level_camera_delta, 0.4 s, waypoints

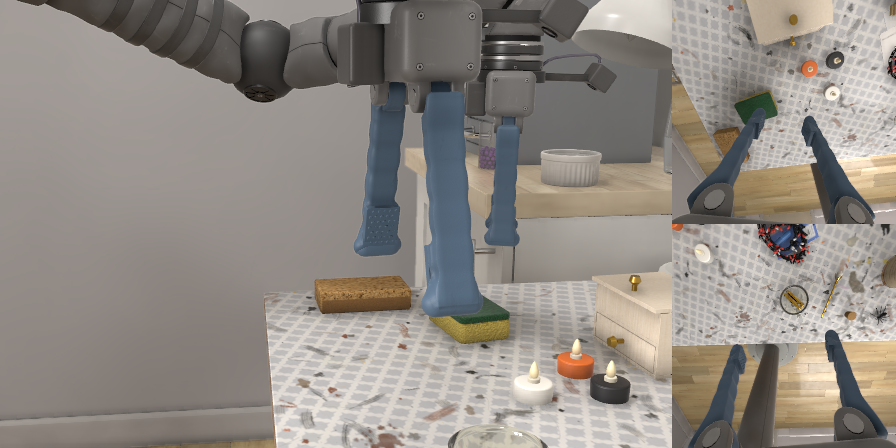R 48 131 477, 0 100 0, 25 0 -97, 124. L 179 175 803, -1 100 0, -20 -1 -98, 59. Camera 321, 0 21 98, 100 0 0

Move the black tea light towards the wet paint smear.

R500500500500500500500 L586584380500553498500
